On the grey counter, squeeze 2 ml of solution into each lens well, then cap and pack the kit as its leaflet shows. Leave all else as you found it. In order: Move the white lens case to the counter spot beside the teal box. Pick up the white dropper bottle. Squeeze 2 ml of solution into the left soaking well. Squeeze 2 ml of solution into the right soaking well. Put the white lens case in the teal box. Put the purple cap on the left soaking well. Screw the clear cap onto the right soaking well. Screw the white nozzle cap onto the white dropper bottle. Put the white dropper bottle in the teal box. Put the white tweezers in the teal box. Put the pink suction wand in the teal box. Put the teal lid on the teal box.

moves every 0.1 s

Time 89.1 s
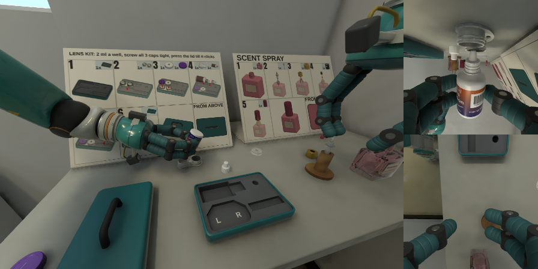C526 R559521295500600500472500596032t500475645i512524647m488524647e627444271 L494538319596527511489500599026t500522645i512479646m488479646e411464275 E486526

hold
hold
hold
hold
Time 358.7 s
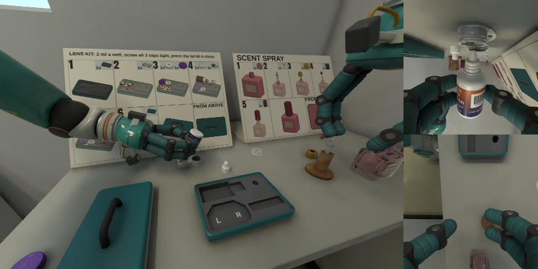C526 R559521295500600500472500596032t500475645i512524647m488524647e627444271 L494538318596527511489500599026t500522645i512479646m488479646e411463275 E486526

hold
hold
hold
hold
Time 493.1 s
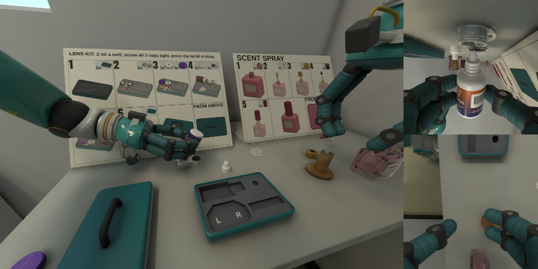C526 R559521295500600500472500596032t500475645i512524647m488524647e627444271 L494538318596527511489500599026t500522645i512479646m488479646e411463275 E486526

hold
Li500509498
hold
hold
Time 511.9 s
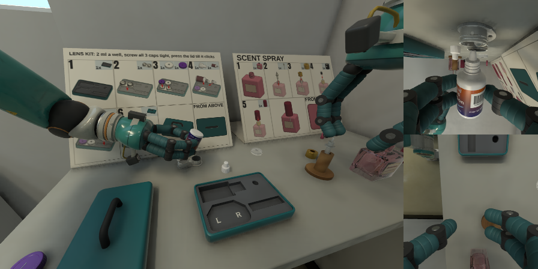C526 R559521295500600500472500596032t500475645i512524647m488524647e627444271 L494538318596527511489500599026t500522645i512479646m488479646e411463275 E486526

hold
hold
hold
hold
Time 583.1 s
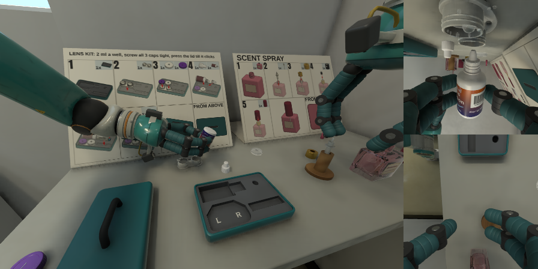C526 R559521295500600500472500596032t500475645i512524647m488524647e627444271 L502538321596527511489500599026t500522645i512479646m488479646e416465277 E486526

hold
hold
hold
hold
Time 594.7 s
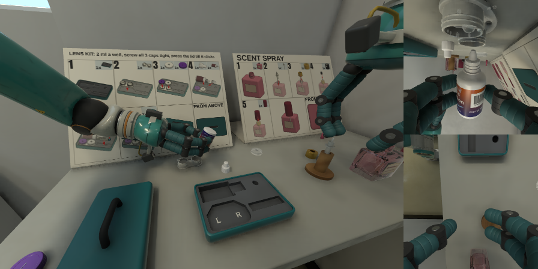C526 R559521295500600500472500596032t500475645i512524647m488524647e627444271 L502538321596527511489500599026t500522645i512479646m488479646e416465277 E486526

hold
hold
hold
hold
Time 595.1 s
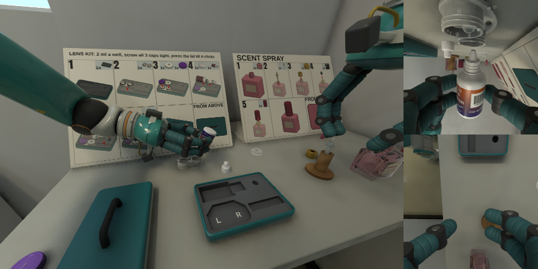C526 R559521295500600500472500596032t500475645i512524647m488524647e627444271 L502538321596527511489500599026t500522645i512479646m488479646e416465277 E486526

hold
hold
hold
hold
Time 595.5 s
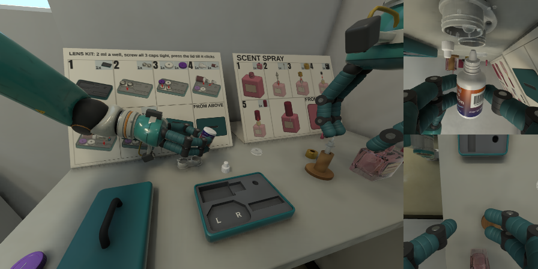C526 R559521295500600500472500596032t500475645i512524647m488524647e627444271 L502538321596527511489500599026t500522645i512479646m488479646e416465277 E486526

hold
hold
hold
hold
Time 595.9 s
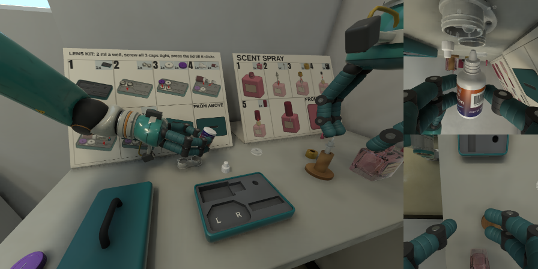C526 R559521295500600500472500596032t500475645i512524647m488524647e627444271 L502538321596527511489500599026t500522645i512479646m488479646e416465277 E486526

hold
hold
hold
hold
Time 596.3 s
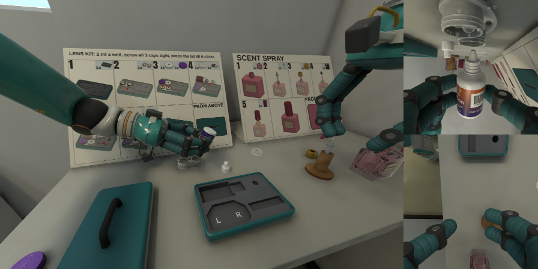C526 R559521295500600500472500596032t500475645i512524647m488524647e627444271 L502538321596527511489500599026t500522645i512479646m488479646e416465277 E486526

hold
hold
hold
Lt500487495i500510497m500509498
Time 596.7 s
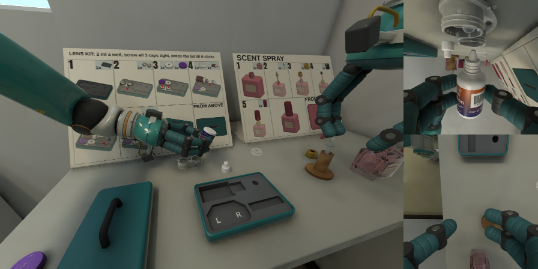C526 R559521295500600500472500596032t500475645i512524647m488524647e627444271 L502538321596527511489500599026t500522645i512479646m488479646e416465277 E486526

hold
hold
hold
hold
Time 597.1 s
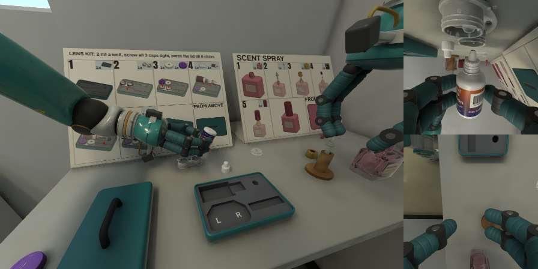C526 R559521295500600500472500596032t500475645i512524647m488524647e627444271 L502538321596527511489500599026t500521645i512479646m488478647e416465277 E486526

hold
hold
hold
hold
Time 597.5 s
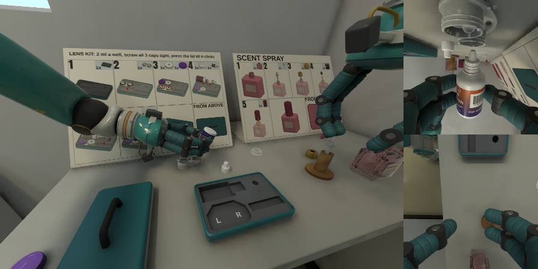C526 R559521295500600500472500596032t500475645i512524647m488524647e627444271 L502538321596527511489500599026t500521645i512479646m488478647e416465277 E486526

hold
hold
hold
hold
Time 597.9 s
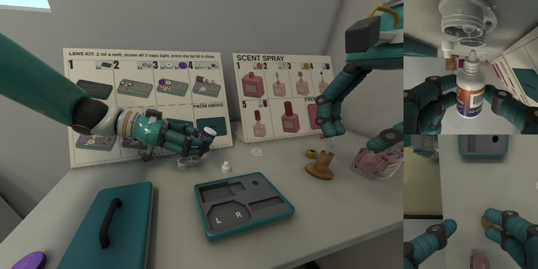C526 R559521295500600500472500596032t500475645i512524647m488524647e627444271 L502538321596527511489500599026t500521645i512479646m488478647e416465277 E486526

hold
hold
hold
hold
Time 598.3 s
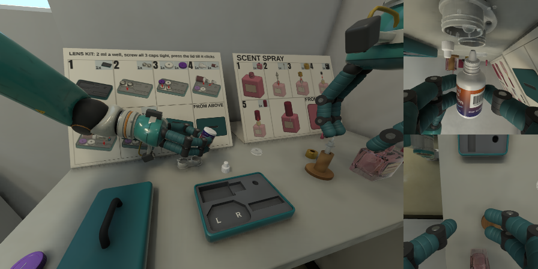C526 R559521295500600500472500596032t500475645i512524647m488524647e627444271 L502538321596527511489500599026t500521645i512479646m488478647e416465277 E486526

hold
hold
hold
hold
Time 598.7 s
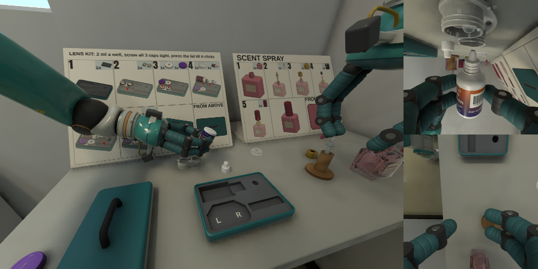C526 R559521295500600500472500596032t500475645i512524647m488524647e627444271 L502538321596527511489500599026t500521645i512479646m488478647e416465277 E486526

hold
hold
hold
hold
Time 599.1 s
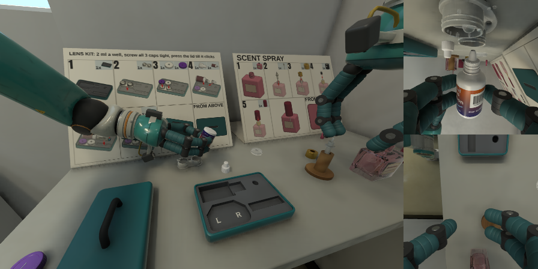C526 R559521295500600500472500596032t500475645i512524647m488524647e627444271 L502538321596527511489500599026t500521645i512479646m488478647e416465277 E486526

hold
hold
hold
hold
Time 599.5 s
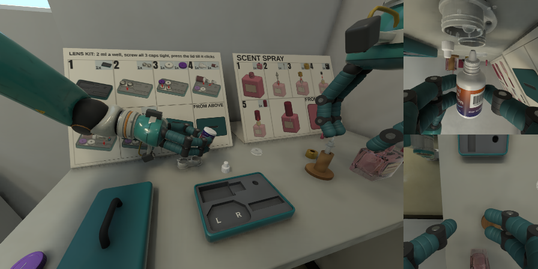C526 R559521295500600500472500596032t500475645i512524647m488524647e627444271 L502538321596527511489500599026t500521645i512479646m488478647e416465277 E486526

hold
hold
hold
hold
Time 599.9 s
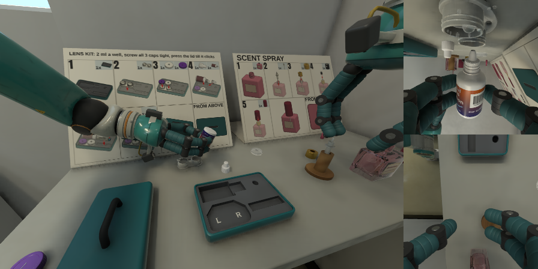C526 R559521295500600500472500596032t500475645i512524647m488524647e627444271 L502538321596527511489500599026t500521645i512479646m488478647e416465277 E486526

hold
hold
hold
hold
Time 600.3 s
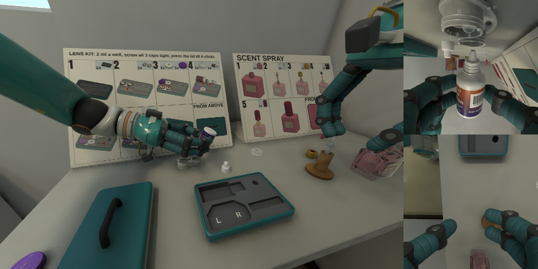C526 R559521295500600500472500596032t500475645i512524647m488524647e627444271 L502538321596527511489500599026t500521645i512479646m488478647e416465277 E486526

hold
hold
hold
hold
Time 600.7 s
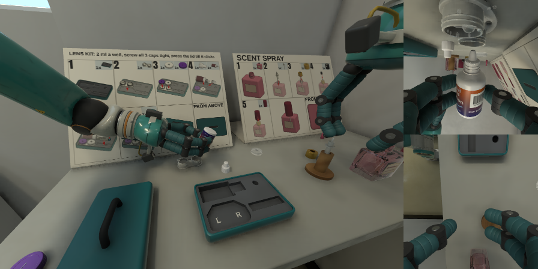C526 R559521295500600500472500596032t500475645i512524647m488524647e627444271 L502538321596527511489500599026t500521645i512479646m488478647e416465277 E486526

hold
hold
hold
hold
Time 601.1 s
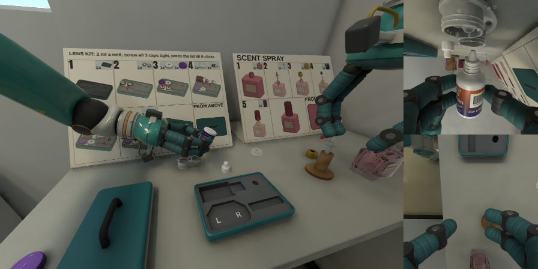C526 R559521295500600500472500596032t500475645i512524647m488524647e627444271 L502538321596527511489500599026t500521645i512479646m488478647e416465277 E486526

hold
hold
hold
Lt500488496m500511497
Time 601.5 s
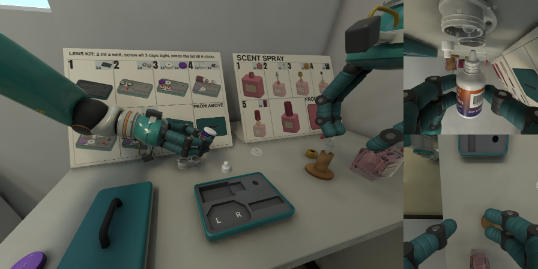C526 R559521295500600500472500596032t500475645i512524647m488524647e627444271 L502538321596527511489500599026t500521645i512479646m488478647e416465277 E486526

hold
hold
hold
hold
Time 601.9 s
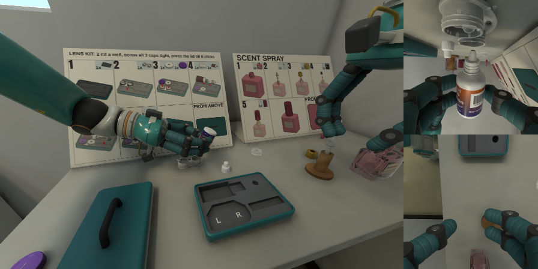C526 R559521295500600500472500596032t500475645i512524647m488524647e627444271 L502538321596527511489500599026t500521645i512479646m488479647e416465277 E486526

hold
hold
hold
hold
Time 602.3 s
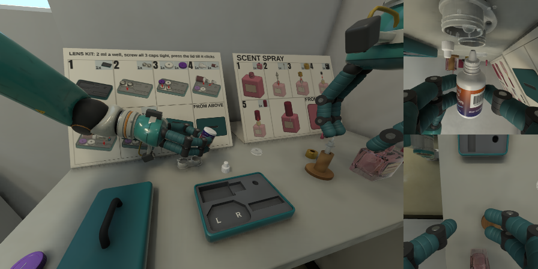C526 R559521295500600500472500596032t500475645i512524647m488524647e627444271 L502538321596527511489500599026t500521645i512479646m488479647e416465277 E486526

hold
hold
hold
hold
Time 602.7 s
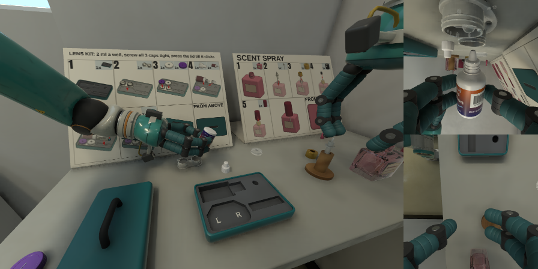C526 R559521295500600500472500596032t500475645i512524647m488524647e627444271 L502538321596527511489500599026t500521645i512479646m488479647e416465277 E486526

hold
hold
hold
hold
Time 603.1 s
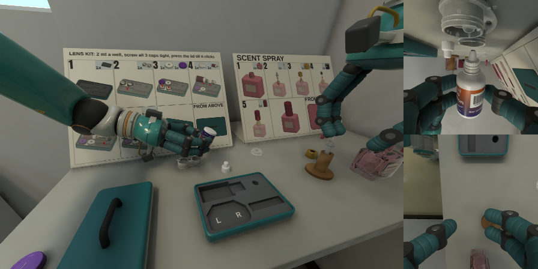C526 R559521295500600500472500596032t500475645i512524647m488524647e627444271 L502538321596527511489500599026t500521645i512479646m488479647e416465277 E486526

hold
hold
hold
hold
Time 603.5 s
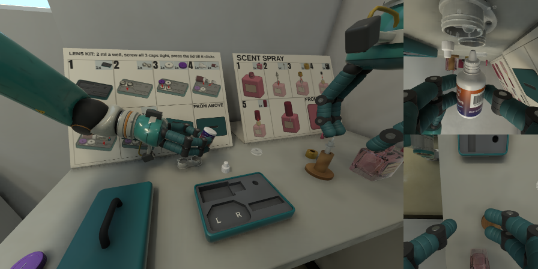C526 R559521295500600500472500596032t500475645i512524647m488524647e627444271 L502538321596527511489500599026t500521645i512479646m488479647e416465277 E486526

hold
hold
hold
hold
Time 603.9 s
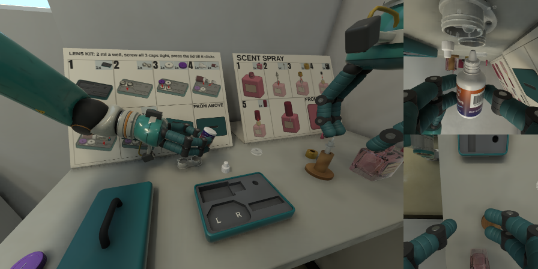C526 R559521295500600500472500596032t500475645i512524647m488524647e627444271 L502538321596527511489500599026t500521645i512479646m488479647e416465277 E486526

hold
hold
hold
hold
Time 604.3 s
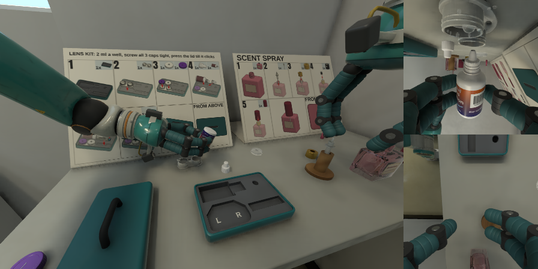C526 R559521295500600500472500596032t500475645i512524647m488524647e627444271 L502538321596527511489500599026t500521645i512479646m488479647e416465277 E486526

hold
hold
hold
hold
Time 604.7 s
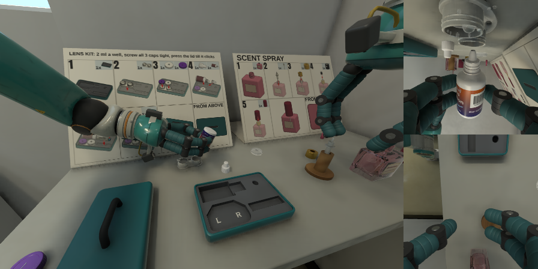C526 R559521295500600500472500596032t500475645i512524647m488524647e627444271 L502538321596527511489500599026t500521645i512479646m488479647e416465277 E486526

hold
hold
hold
hold
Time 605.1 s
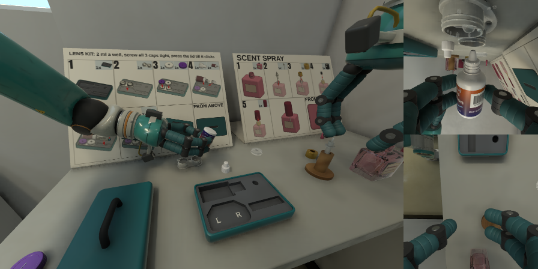C526 R559521295500600500472500596032t500475645i512524647m488524647e627444271 L502538321596527511489500599026t500521645i512479646m488479647e416465277 E486526

hold
hold
hold
hold
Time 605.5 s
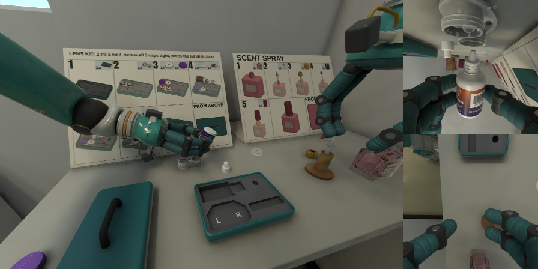C526 R559521295500600500472500596032t500475645i512524647m488524647e627444271 L502538321596527511489500599026t500521645i512479646m488479647e416465277 E486526

hold
hold
hold
hold
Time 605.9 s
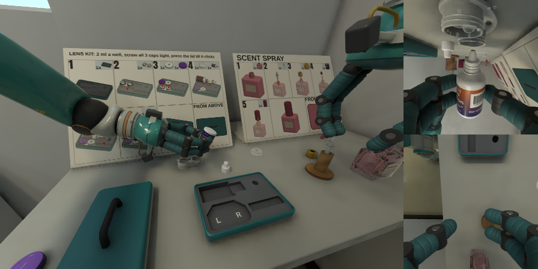C526 R559521295500600500472500596032t500475645i512524647m488524647e627444271 L502538321596527511489500599026t500521645i512479646m488479647e416465277 E486526

hold
hold
hold
hold
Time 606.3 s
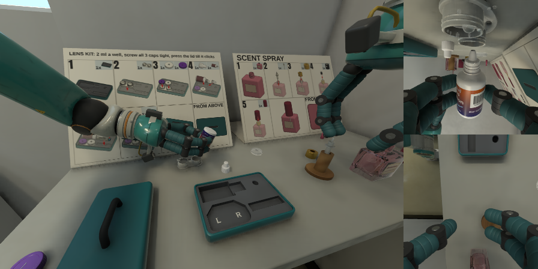C526 R559521295500600500472500596032t500475645i512524647m488524647e627444271 L502538321596527511489500599026t500521645i512479646m488479647e416465277 E486526

hold
hold
hold
hold
